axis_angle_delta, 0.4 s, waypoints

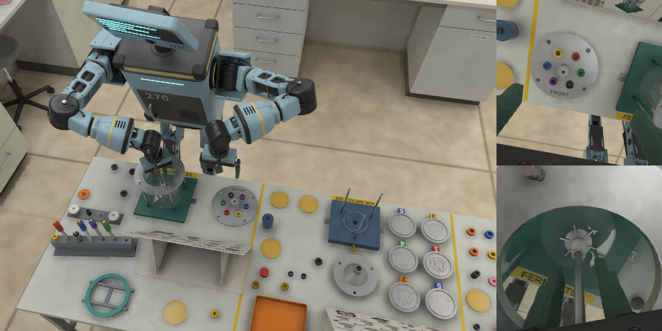R 351 12 165, 0 -1 -100, 61 -79 1, 32. L 388 278 316, 0 0 -100, 0 -100 0, 110. Base. Camera 1214 542 1539, -58 -11 -81, -20 98 0

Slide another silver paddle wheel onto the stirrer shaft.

right position: 0.0 0.0 2.3; rotation: 0.78 0.63 -0.04 0.2
base: 0.0 0.0 0.0
